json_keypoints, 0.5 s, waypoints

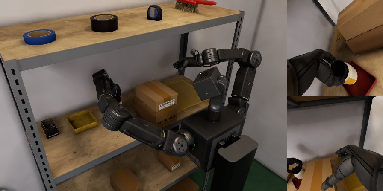R 354 -22 312, 38 64 -67, 86 -51 0, 81, tips 13 -11 103, 18 89 104, 3 90 106, -11 90 102, -24 88 86. L 541 260 133, 0 0 -100, -50 87 0, 48, tips 13 -10 104, 19 -70 106, 3 -70 105, -11 -62 102, -23 -65 91. Camera -482 768 853, 70 -48 -53, -57 -82 0
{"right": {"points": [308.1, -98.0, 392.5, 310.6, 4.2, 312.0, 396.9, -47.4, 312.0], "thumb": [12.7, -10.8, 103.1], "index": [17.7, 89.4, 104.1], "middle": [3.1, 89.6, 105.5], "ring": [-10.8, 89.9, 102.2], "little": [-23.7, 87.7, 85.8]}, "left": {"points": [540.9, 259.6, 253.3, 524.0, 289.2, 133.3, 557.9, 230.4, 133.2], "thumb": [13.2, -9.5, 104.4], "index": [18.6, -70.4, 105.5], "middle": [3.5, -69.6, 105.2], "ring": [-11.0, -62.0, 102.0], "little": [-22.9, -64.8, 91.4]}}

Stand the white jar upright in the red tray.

{"right": {"points": [307.8, -98.1, 392.5, 310.5, 4.0, 312.1, 396.4, -47.4, 312.0], "thumb": [12.6, -10.8, 103.4], "index": [17.4, 88.9, 104.9], "middle": [3.1, 90.2, 105.3], "ring": [-10.8, 89.8, 102.2], "little": [-23.1, 87.6, 85.8]}, "left": {"points": [536.9, 262.7, 223.6, 523.9, 285.7, 103.7, 550.1, 240.1, 103.6], "thumb": [15.2, -44.5, 95.4], "index": [17.0, -49.0, 101.9], "middle": [4.1, -57.7, 102.3], "ring": [-10.8, -61.0, 101.9], "little": [-22.9, -64.4, 91.4]}}
